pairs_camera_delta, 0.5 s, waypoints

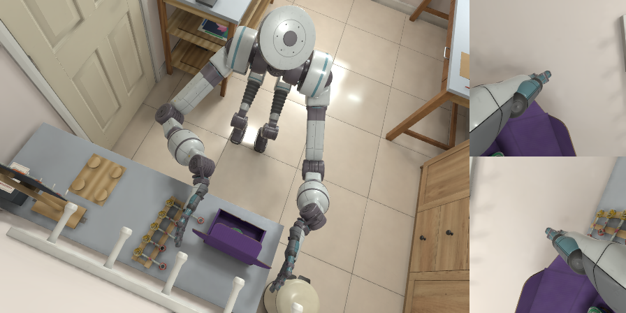R -95 251 1058, 60 68 -43, -78 61 -14, 35, tips 72 128 92, 37 177 119, 6 190 126. L 114 340 1036, -94 -3 -33, -4 -98 21, 36, tips 75 -127 92, 37 -177 120, 6 -189 125. Base. Camera 1285, 12 -39 -91

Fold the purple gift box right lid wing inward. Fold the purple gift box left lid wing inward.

R: position x=+8 y=+31 z=-11 rotation rx=+0.0 ry=+0.3 rz=+0.5 grip=+1 thumb thumb_x=+0 thumb_y=+0 thumb_z=+0 index index_x=+0 index_y=+0 index_z=+0 middle middle_x=+0 middle_y=+0 middle_z=+0 | L: position x=-29 y=+16 z=-10 rotation rx=+0.1 ry=+0.1 rz=+0.2 grip=-1 thumb thumb_x=-1 thumb_y=-1 thumb_z=+0 index index_x=+0 index_y=+0 index_z=+1 middle middle_x=+0 middle_y=+0 middle_z=+0 | base forward=+0 left=+0 turn_left=+0.0
